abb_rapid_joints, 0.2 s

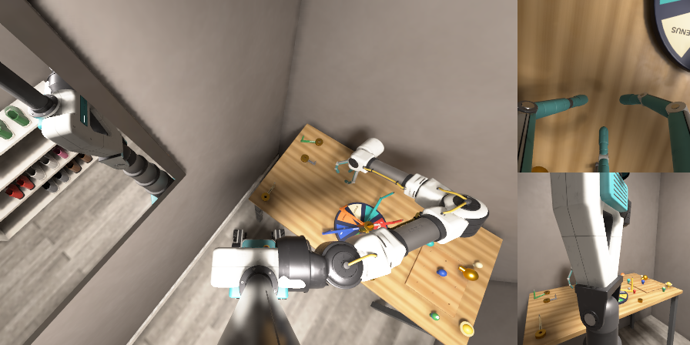R joints 94 75 -125 110 79 -60 -85, 455 -466 824, 0 1 -100, -55 83 1, 57, tips 0 -35 199, 30 18 199, -30 17 200. Torso joints 428. Base. Camera 42 -24 1926, 36 2 -93, 1 -100 -1
MoveAbsJ [93.7,74.5,-125.0,109.9,78.7,-60.0,-85.2], vmax, fine, tool0;
g_MoveTo 56.9;
Set_thumb [0.0,-34.8,199.3];
Set_index [30.0,17.5,199.1];
Set_middle [-30.4,17.4,199.6];
Set_torso [427.6];
Set_base [0.0,0.0,0.0];

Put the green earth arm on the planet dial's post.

MoveAbsJ [93.8,74.3,-125.0,110.2,78.4,-60.2,-84.6], vmax, fine, tool0;
g_MoveTo 57.2;
Set_index [30.3,17.6,199.2];
Set_middle [-30.7,17.5,199.6];
Set_base [-0.8,2.6,0.0];
